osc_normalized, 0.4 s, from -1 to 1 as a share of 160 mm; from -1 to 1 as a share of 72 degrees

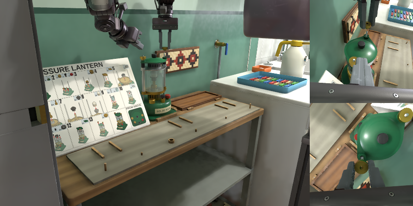R 589 -33 303, -9 8 -99, 69 73 0, 24. L 564 127 318, 20 -84 -50, -97 -24 0, 0. Base. Camera -243 740 433, 72 -61 -33, -65 -76 0

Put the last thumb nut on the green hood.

[-0.017, 0.037, -0.049, 0.000, 0.000, 0.000, 0.67, -0.001, -0.002, 0.001, 0.000, 0.000, 0.000, 1.00, 0.000, 0.000, 0.000]
